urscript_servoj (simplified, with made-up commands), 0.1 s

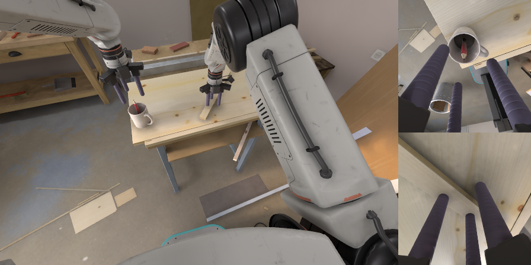R joints 126 -12 -14 77 40 -62 40, 712 -235 941, 0 0 -100, -59 -81 0, 49. L joints 141 5 23 81 1 -76 40, 673 125 1096, 0 0 -100, -11 -99 0, 70. Torso joints 754. Camera 130 -18 1503, 58 -14 -80, -24 -97 0
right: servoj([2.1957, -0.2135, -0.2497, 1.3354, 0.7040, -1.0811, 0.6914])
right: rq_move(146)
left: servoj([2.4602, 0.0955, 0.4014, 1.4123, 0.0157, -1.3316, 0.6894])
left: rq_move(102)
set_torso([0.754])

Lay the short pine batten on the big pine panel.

right: servoj([2.1957, -0.2114, -0.2456, 1.3413, 0.6937, -1.0647, 0.6869])
right: rq_move(167)
left: servoj([2.4591, 0.0970, 0.4036, 1.4118, 0.0149, -1.3333, 0.6845])
